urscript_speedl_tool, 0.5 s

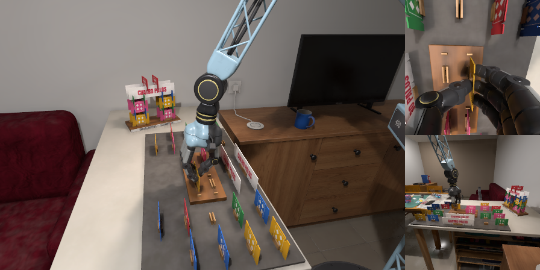R -10 458 616, -14 99 -3, -97 -14 -19, 0, tips 0 -11 176, 30 9 178, 0 9 178, -30 9 178. Base. Camera 552, 1 47 88, 100 -2 0

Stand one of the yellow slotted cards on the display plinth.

speedl(in_tool([0.000, -0.004, 0.030, 0.00, 0.00, 0.02]), a=5)
rq_move(255)
set_thumb([0.000, 0.000, 0.000])
set_index([0.000, 0.000, 0.000])
set_middle([0.000, 0.000, 0.000])
set_ring([0.000, 0.000, 0.000])
set_base([0.000, 0.000, 0.000])
